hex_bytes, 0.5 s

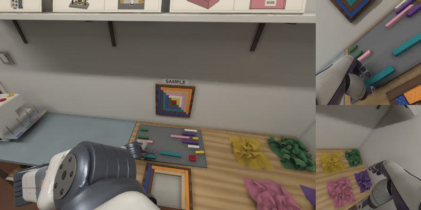R 448 216 224, 0 100 0, 86 0 52, 96, tips 15 -12 123, 21 106 124, 4 106 125, -13 107 122, -28 104 102. L -83 711 484, 1 100 5, -13 5 -99, 13, tips 15 -27 125, 15 -67 125, 7 -43 74, -10 -40 66, -21 -40 59. Base. Camera 739, 0 58 81, 100 0 0

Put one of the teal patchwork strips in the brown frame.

8008008008008008000008008008008008008008008008008008008008008008008017FF826800800800F147FF7AE7FD80282180E800800800800800800800800800800800800
